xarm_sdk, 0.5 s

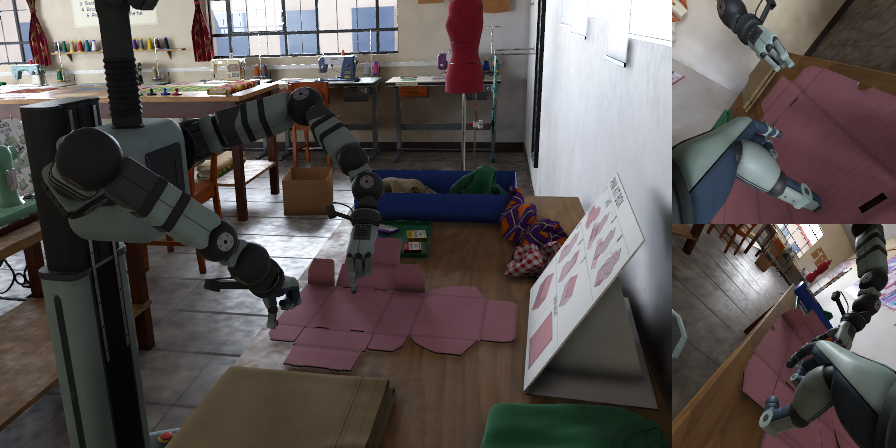R 435 -158 41, 3 17 -98, 9 98 17, 29, tips 13 10 91, 13 68 91, 5 37 63, -8 34 56. L 534 30 49, 1 -2 -100, -9 100 -2, 60, tips 13 10 103, 13 -89 104, 5 -36 63, -9 -34 56. Base. Camera 869 -1232 577, -27 92 -29, 96 28 -4
right.set_servo_cartesian([434.7, -157.7, 41.5, 170.0, 0.8, 174.9])
right.set_gripper_position(309)
right.move_thumb(12.6, 10.5, 90.6)
right.move_index(13.0, 68.1, 91.2)
right.move_middle(5.3, 36.5, 62.8)
right.move_ring(-8.2, 33.8, 55.5)
left.set_servo_cartesian([533.6, 29.8, 48.9, -179.0, 0.4, -174.8])
left.set_gripper_position(638)
left.move_thumb(12.8, 10.3, 103.2)
left.move_index(12.5, -89.1, 103.7)
left.move_middle(4.9, -36.4, 62.8)
left.move_ring(-8.6, -34.1, 55.6)
base.move(0.0, 0.0, 0.0)

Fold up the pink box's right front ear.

right.set_servo_cartesian([434.0, -154.3, -0.2, 170.3, 0.3, 174.9])
right.set_gripper_position(311)
right.move_thumb(12.5, 10.3, 90.6)
right.move_index(13.2, 67.5, 91.1)
right.move_middle(5.3, 36.5, 63.2)
right.move_ring(-8.1, 33.8, 55.9)
left.set_servo_cartesian([534.0, 27.6, -0.9, -178.8, 0.0, -174.7])
left.set_gripper_position(634)
left.move_thumb(13.2, 10.2, 103.0)
left.move_index(12.6, -89.3, 103.7)
left.move_middle(4.9, -36.4, 62.7)
left.move_ring(-8.6, -34.2, 55.6)
